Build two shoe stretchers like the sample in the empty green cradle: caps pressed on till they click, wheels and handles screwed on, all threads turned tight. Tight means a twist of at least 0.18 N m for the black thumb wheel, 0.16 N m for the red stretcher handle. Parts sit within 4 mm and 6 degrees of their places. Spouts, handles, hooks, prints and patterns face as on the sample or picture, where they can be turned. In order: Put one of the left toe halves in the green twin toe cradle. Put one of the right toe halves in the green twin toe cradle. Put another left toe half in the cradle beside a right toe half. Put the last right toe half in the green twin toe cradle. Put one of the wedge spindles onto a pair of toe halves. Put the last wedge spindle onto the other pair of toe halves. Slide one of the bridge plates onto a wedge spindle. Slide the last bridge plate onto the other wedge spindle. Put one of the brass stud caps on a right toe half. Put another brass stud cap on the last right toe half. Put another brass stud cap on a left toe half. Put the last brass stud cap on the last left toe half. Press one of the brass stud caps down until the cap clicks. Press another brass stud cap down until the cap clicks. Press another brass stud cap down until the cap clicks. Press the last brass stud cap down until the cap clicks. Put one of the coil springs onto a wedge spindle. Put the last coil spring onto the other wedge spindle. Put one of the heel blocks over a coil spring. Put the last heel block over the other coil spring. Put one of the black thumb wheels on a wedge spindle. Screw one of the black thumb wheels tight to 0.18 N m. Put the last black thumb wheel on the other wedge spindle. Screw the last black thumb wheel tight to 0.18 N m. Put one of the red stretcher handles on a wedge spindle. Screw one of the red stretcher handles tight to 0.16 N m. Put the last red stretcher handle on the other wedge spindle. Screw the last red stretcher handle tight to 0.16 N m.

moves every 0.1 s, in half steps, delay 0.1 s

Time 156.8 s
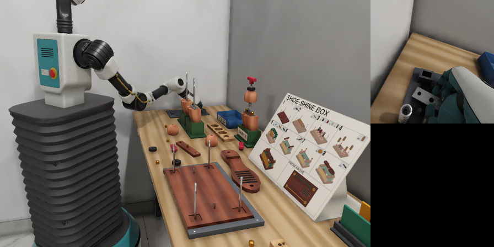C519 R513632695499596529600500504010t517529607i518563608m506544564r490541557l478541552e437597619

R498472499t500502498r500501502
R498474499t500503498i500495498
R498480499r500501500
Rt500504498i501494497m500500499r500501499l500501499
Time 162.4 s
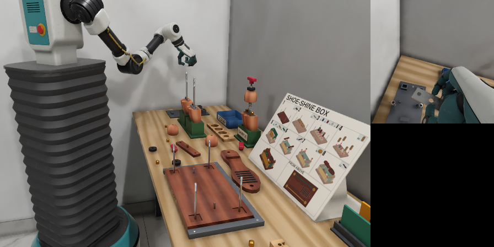C519 R502563680487596526599514500010t517529607i518563608m506544567r490542559l479540554e435550614

hold
hold
hold
hold
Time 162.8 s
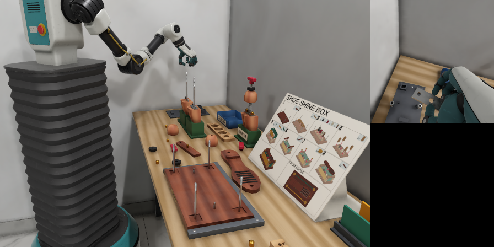C519 R504563679486596526599514500010t517529607i518563608m506544567r490542559l479540554e435550614

hold
hold
hold
hold
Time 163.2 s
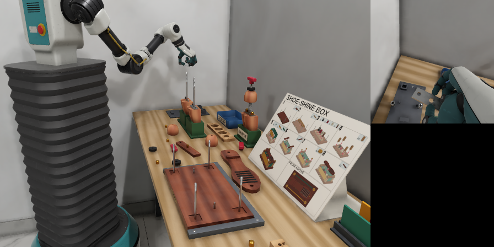C519 R503563679486596526599514500010t517529607i518563608m506544567r490542559l479540554e435550614

R498494490501498498500
R496494479501496498500
R495492458502492497500
R499488438505488494500
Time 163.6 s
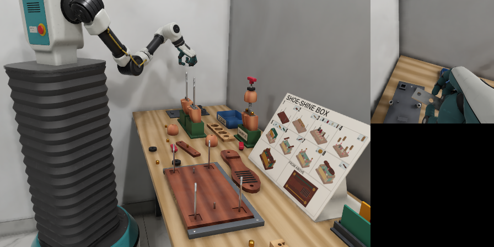C519 R503563675487595527599513504010t517529607i518563608m506544567r490542559l479540554e436553610

R498482416506482489500
R497480405507478488500
R498478401508476486500t500502498
R500480400507476488500t500503498m500500499
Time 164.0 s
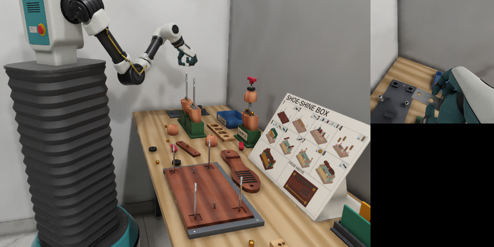C519 R504560655491595530598503519010t517529607i518563608m506544567r490542559l479540554e441561586

R499488415506480489500i501494498r500501499l500501499
R497498431506484489500t499504497i501494497m500500498r500501498l500501498
R493504454505490494500t499503498m500500498
R494502472502496497500t499501498i500496498
